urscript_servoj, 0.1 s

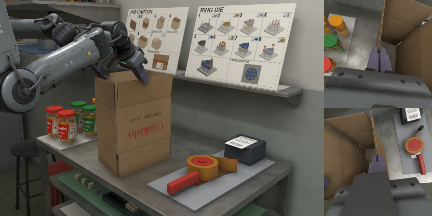R joints 4 2 -18 110 6 -70 12, 560 -121 341, 66 13 -74, 6 -99 -12, 3. L joints 42 30 -70 110 -31 -80 -74, 519 66 335, 72 4 -69, 5 -100 0, 7. Torso joints 728. Base. Camera -104 -958 525, 64 72 -26, 75 -66 1
servoj([0.0673, 0.0420, -0.3128, 1.9129, 0.1118, -1.2261, 0.2035]) # right
rq_move(248) # right
servoj([0.7289, 0.5274, -1.2302, 1.9153, -0.5477, -1.4031, -1.2932]) # left
rq_move(237) # left
set_torso([0.728])
set_base([0.000, 0.000, 0.0000])

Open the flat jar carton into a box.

servoj([0.0672, 0.0402, -0.3070, 1.9127, 0.1074, -1.2333, 0.2012]) # right
rq_move(255) # right
servoj([0.7137, 0.5442, -1.2525, 1.9712, -0.5428, -1.4421, -1.2737]) # left
rq_move(254) # left
